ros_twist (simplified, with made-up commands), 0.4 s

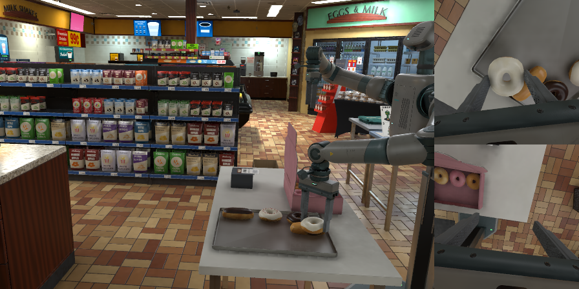R 447 -344 415, 0 0 -100, 0 -100 0, 128. L 547 399 80, 0 0 -100, 71 -71 1, 78. Base. Camera 830 1578 630, 5 -97 -23, -100 -6 2

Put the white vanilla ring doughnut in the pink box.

right_twist: {linear: {x: -0.001, y: 0.000, z: 0.000}, angular: {x: 0.00, y: 0.00, z: 0.00}}
right_gripper: {position: 0.128}
left_twist: {linear: {x: -0.044, y: -0.208, z: 0.040}, angular: {x: 0.01, y: 0.01, z: 0.02}}
left_gripper: {position: 0.078}
cmd_vel: {linear: {x: 0.000, y: 0.000}, angular: {z: 0.000}}
